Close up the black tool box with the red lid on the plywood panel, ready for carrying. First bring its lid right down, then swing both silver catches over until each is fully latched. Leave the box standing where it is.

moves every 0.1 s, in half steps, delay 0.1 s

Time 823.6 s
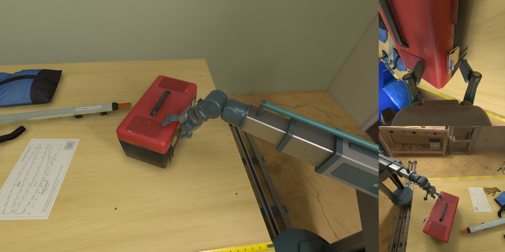C548 R491649382443580519576560473078e546605359

R574484501505500514460
R577512527507500518460
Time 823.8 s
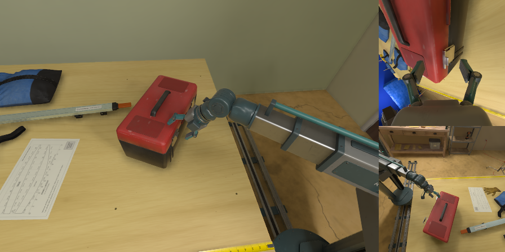C548 R498647382441578520573563474078e553604358

R574536553507500518460
R569556573507500518460
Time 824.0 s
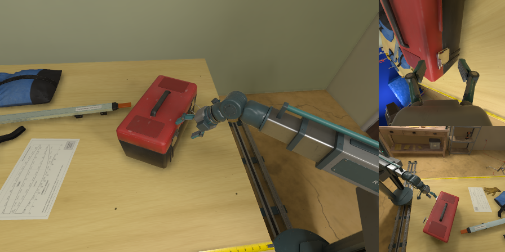C548 R505649386436574522570567476061e562608360

R565570581507500518460
R562576586507502518460
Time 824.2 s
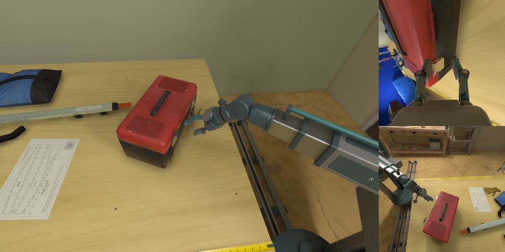C548 R510655393432570523566572477033e569615365

R558578588507502518467
R550578592507502518500
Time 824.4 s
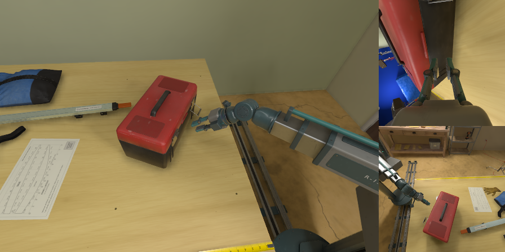C548 R515662400428565525562576478004e575623370

R544576596507500520500
R536568605509500520500
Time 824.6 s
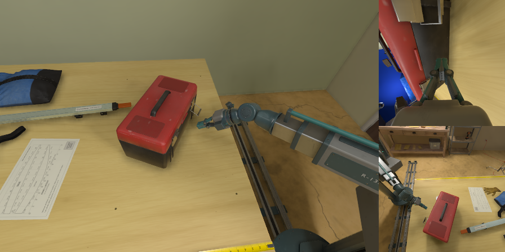C548 R519669409425561526557580479000e580631377

R531560609509500518500
R520544601507502516500
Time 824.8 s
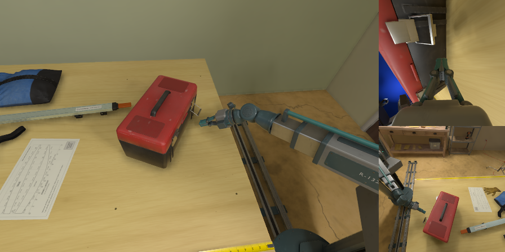C548 R522675418421555527552583482000e584638385

R506530586504500512500
R481520561504500512500
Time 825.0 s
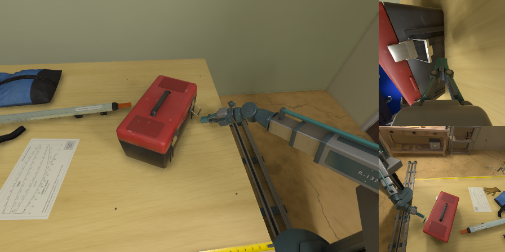C548 R523678427419551528548586483000e585643392

R460516540504500510500
R467502517
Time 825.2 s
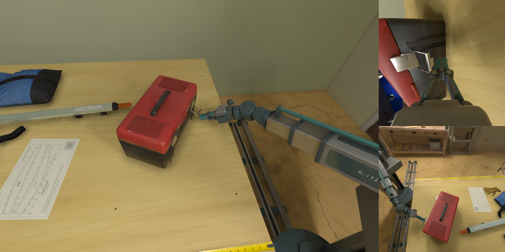C548 R520679431417548529545588484000e583646396

R490482502
R518462493
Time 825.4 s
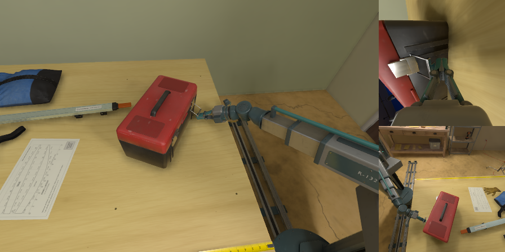C548 R518679432417547529544588484000e581645397

R530450489498500496500
R526438489496500490500
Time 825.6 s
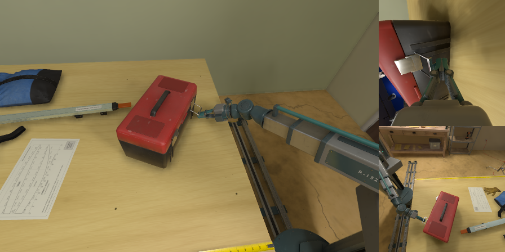C548 R521675431417548529545588484000e583642396

R516432493495500484500
R500432500493500478500
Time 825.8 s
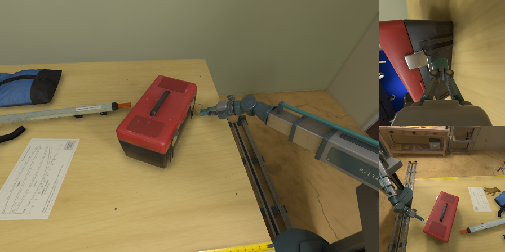C548 R523669430419552528549585483000e584635395

R486434505491500474500
R474440509491500474500
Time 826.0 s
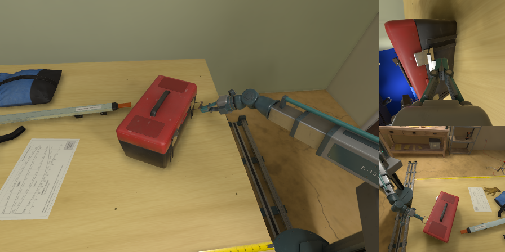C548 R522663430423559527555581481000e581627396

R472446509491500474500
R486448505491500474500
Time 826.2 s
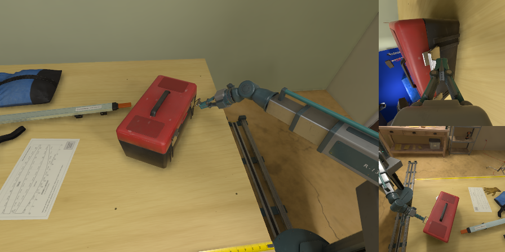C548 R519658431428565525562576479000e576619398

R500446502491500474540
R490440504491500474540
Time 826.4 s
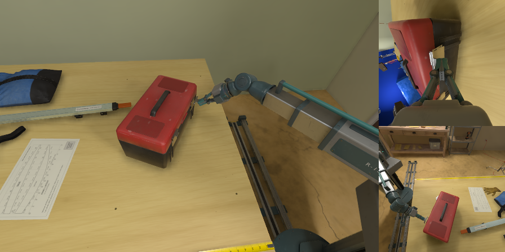C548 R519653431434572523568570476000e573612399

R468440511491500474540
R455454516493500482540
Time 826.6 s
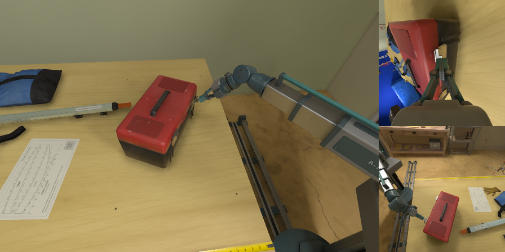C548 R517648432440577521573564475003e568605402

R457474516496500490540
R472490511498500498540
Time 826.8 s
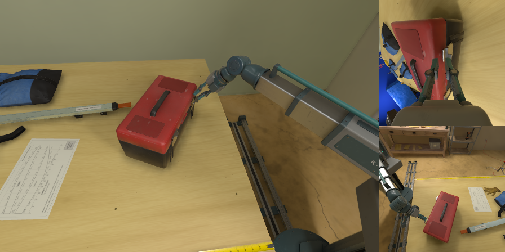C548 R513645434443580520575560474028e563601404

R486498505500500500540
R496500500500500500540
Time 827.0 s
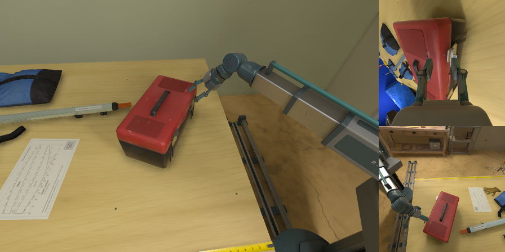C548 R511645434443580520576560473056e561601405

R500500500500500500534
hold
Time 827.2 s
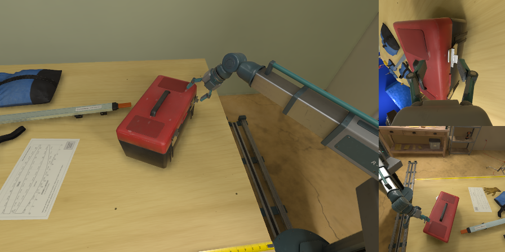C548 R511645434443580520576560473084e561601405

hold
R490514502
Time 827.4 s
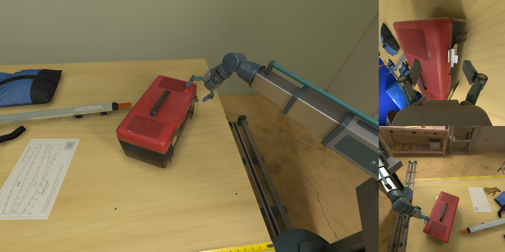C548 R511645434443580520576560473090e561601405

R478528507
R472538509
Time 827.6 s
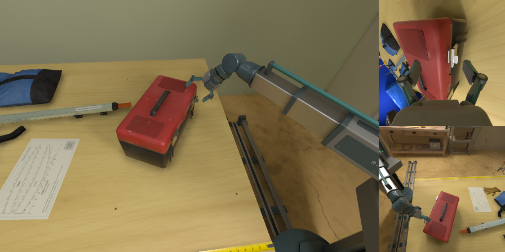C548 R510646435443580520575560473090e559602405

R474536509
R484522505
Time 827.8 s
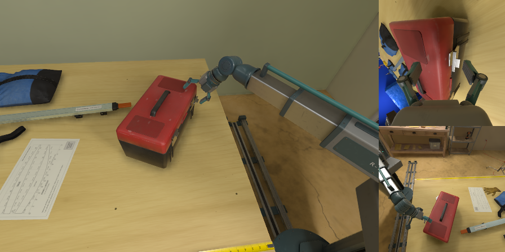C548 R507650436443580519576560473090e557605406

R492510502
hold
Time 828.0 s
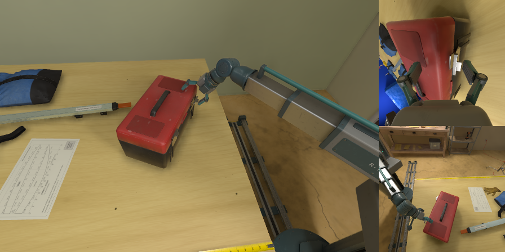C548 R506651436443580520576560473090e556606407

R500500500500500500460
R500500500500500500460
R500500500500500500460
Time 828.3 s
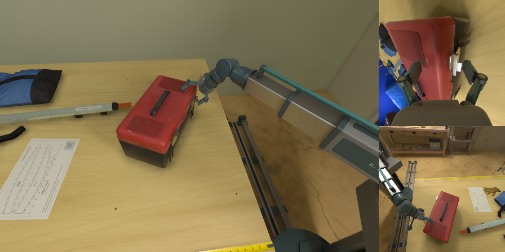C548 R506651436443580520575560473090e556606407

hold
R500500500500500500460
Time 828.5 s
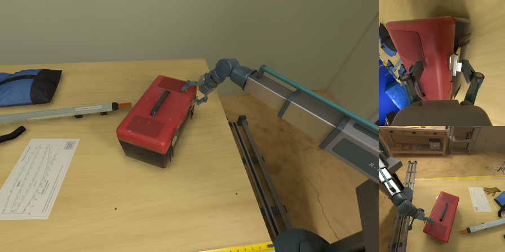C548 R507651436443580520576560473073e556606407

R500500500500500500470
hold
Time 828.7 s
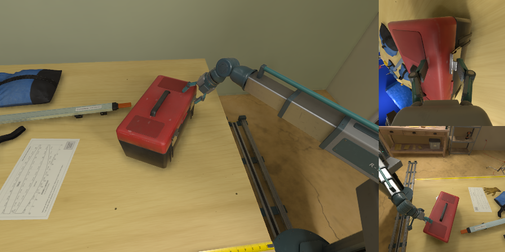C548 R506650436442579520575561474062e556606407

hold
R502508500498500496518
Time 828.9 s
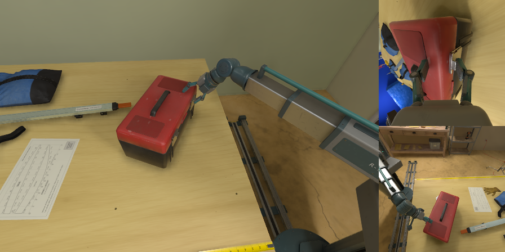C548 R506650436441578520574562474060e557606406

hold
hold
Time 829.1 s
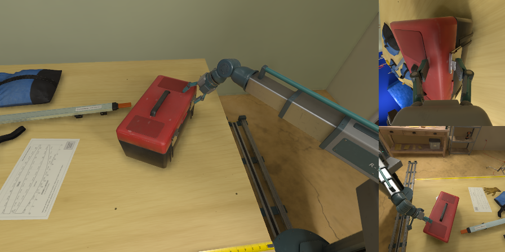C548 R507650436441578520574562474062e557607406

R500506500
hold
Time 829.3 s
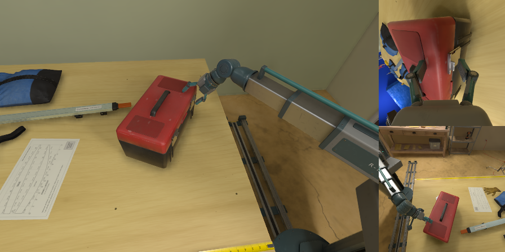C548 R506651436442579520575561474079e557607407

hold
hold
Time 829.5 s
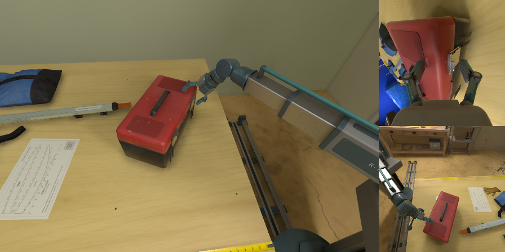C548 R507651436443580520575560473079e556606407

hold
R510482496502500502517
R522462493502500506500
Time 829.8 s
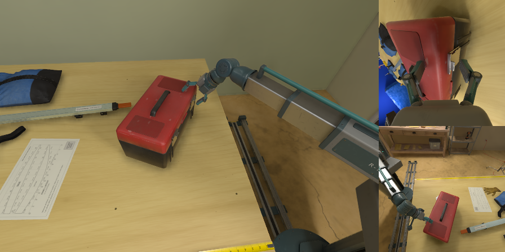C548 R507651436443580520575560473079e557606406

R534432489504500510500
R539412486504500512500
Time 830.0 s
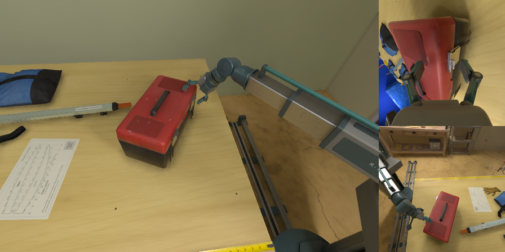C548 R509647435442579520574562474089e560603405

R537398486505500514500
R532396489505500514500
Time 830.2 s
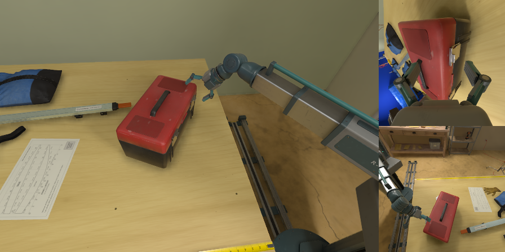C548 R512639434439576521572565475096e565596403

R526408491504500512500
R518428493502500510500
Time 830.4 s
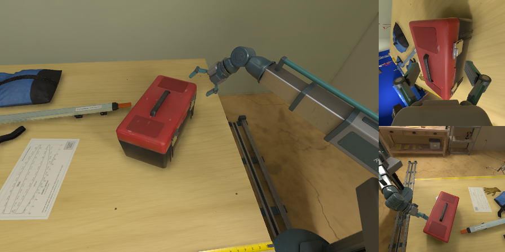C548 R515630433436573523569568476096e569590401

R510456496
R504482500
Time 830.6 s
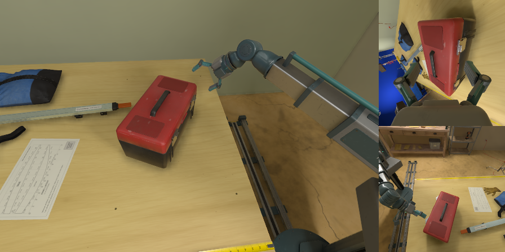C548 R517624432434571523567570476096e571587401

hold
hold
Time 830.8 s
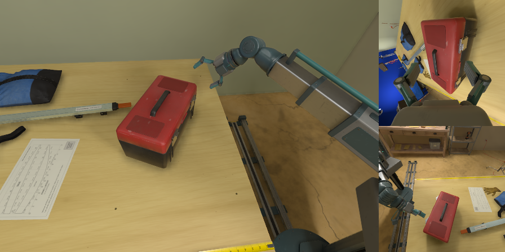C548 R517622432433571523567571476096e571586401

R500500500
hold
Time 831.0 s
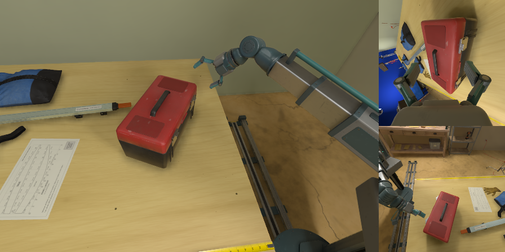C548 R517622432433571523567571476096e571586401

hold
hold
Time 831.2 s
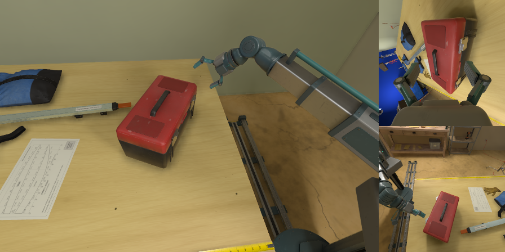C548 R517622432433571523567571476096e571586401

hold
hold
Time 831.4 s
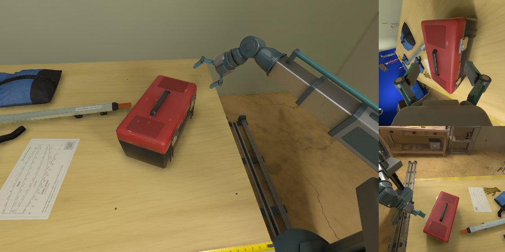C548 R517622432433571523567571476096e571586401

hold
hold
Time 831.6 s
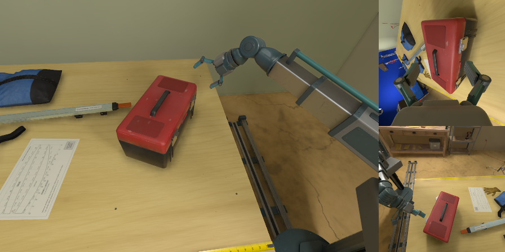C548 R517622432433571523567571476096e571586401

done
